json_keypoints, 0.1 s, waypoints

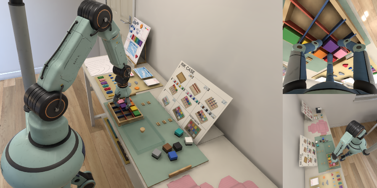R 373 197 47, 6 7 -100, -23 97 5, 47, tips 0 -32 147, 28 16 147, -27 16 146. Base. Camera 12 -705 836, 38 71 -59, 90 -44 4
{"arm": {"points": [366.4, 189.1, 167.0, 380.9, 164.7, 45.7, 365.4, 229.9, 49.3], "thumb": [0.0, -31.5, 146.7], "index": [27.6, 16.0, 146.7], "middle": [-26.8, 16.0, 146.4]}, "base": [0.0, 0.0, 0.000]}

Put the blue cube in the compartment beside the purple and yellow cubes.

{"arm": {"points": [367.4, 189.3, 175.1, 381.3, 163.3, 53.6, 365.1, 231.3, 57.4], "thumb": [0.0, -33.6, 146.7], "index": [29.6, 17.0, 146.7], "middle": [-28.9, 17.0, 146.4]}, "base": [0.4, 0.1, 0.000]}
